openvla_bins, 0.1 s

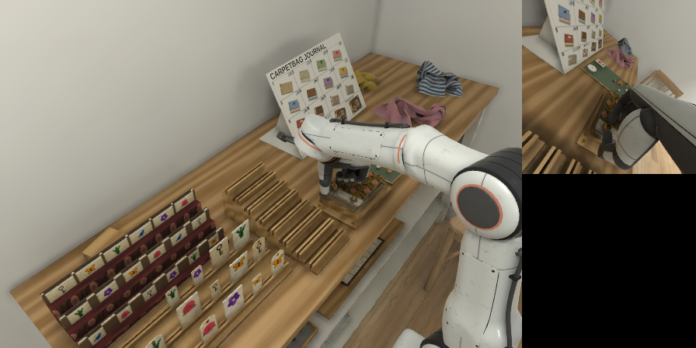R 207 43 1127, 4 77 63, 67 -49 56, 8, tips 25 45 155, 25 88 157, 9 61 105, -14 57 94, -30 56 84. Base. Camera 1634, -3 -76 -65

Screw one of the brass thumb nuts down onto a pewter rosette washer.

128 128 128 127 105 108 15 128 128 128 128 128 128 128 128 128 128 128 128 128 128 128 128 128 128
